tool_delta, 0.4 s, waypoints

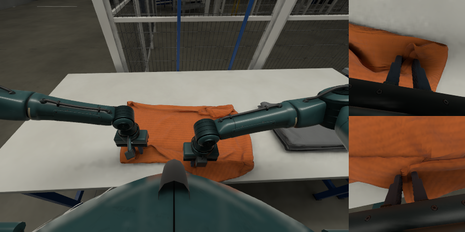R 84 511 212, -1 100 0, 100 1 0, 20. L -154 518 268, 0 100 -1, -100 0 1, 21. Base. Head 0 48. Camera 1340, 0 74 67, 100 0 0

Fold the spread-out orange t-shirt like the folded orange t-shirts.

R501503500500500500490 L500503501500500500488 E500500
